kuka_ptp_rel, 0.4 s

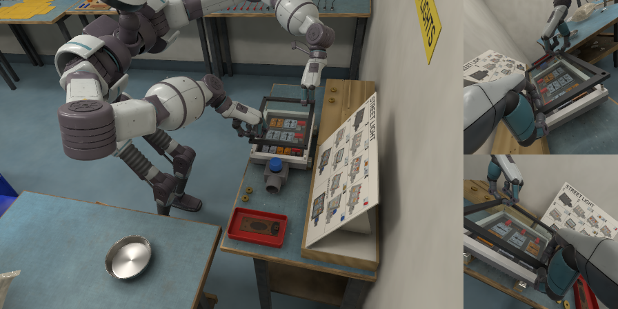R joints 141 45 -122 134 -136 66 -83, 623 -90 934, 8 1 -100, 99 11 8, 2, tips 24 41 133, 27 72 135, 9 56 79. L joints 127 50 -106 92 128 -50 -56, 761 157 934, 1 -8 -100, -14 99 -8, 3, tips 26 -41 133, 30 -71 135, 9 -56 78. Torso joints 396. Base. Camera 995 -906 1769, -35 61 -71, 91 39 -12

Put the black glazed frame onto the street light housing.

R: PTP_REL {A1 -1.04, A2 0.88, A3 -0.56, A4 0.05, A5 -1.71, A6 -0.43, A7 0.02}
R: GRIP(0.0)
L: PTP_REL {A1 -0.85, A2 -0.60, A3 0.06, A4 -0.07, A5 -0.67, A6 0.82, A7 0.27}
L: GRIP(0.0)
